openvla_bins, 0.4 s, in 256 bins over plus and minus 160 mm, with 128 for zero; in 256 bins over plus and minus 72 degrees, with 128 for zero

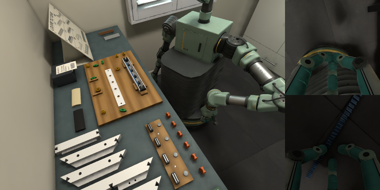R 125 -23 1760, 8 64 77, 50 64 -58, 26, tips 0 -21 146, 18 11 147, -18 11 147. L 411 164 999, 8 64 77, -81 49 -32, 0, tips 0 9 147, 7 -3 146, -6 -3 147. Base. Camera 1368, -8 -64 -77

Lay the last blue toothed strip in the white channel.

127 127 131 128 128 128 47 128 128 128 128 128 128 128 128 128 128 128 128 128 128 128 0 128 128 128 128 128 128 128 128 128 128 128 128
